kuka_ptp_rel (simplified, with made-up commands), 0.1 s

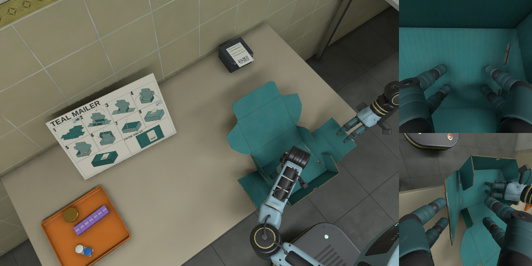R joints 46 65 -38 112 104 -84 -48, 437 -202 160, 3 56 -83, 4 83 56, 57, tips 18 -37 131, 19 37 131, -19 37 131, -19 -37 131. L joints 70 23 -83 90 72 -89 -27, 468 48 17, 0 0 -100, 5 100 0, 56, tips 19 36 131, 19 -36 131, -19 -32 131, -19 33 130. Torso joints 628. Base. Camera 344 538 1331, 33 -23 -92, -58 -81 -1

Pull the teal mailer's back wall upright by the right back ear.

R: PTP_REL {A1 6.89, A2 -9.41, A3 -6.70, A4 -3.08, A5 -10.73, A6 -5.49, A7 5.33}
R: GRIP(58.0)
L: PTP_REL {A1 -0.04, A2 0.16, A3 0.03, A4 0.04, A5 0.03, A6 0.08, A7 -0.12}
L: GRIP(37.8)
L: SET_thumb({thumb_x 0.0, thumb_y 2.5, thumb_z -0.7})
L: SET_index({index_x 0.0, index_y -3.8, index_z 0.6})
L: SET_middle({middle_x 0.0, middle_y -3.4, middle_z 0.5})
L: SET_ring({ring_x 0.0, ring_y 3.7, ring_z 0.6})
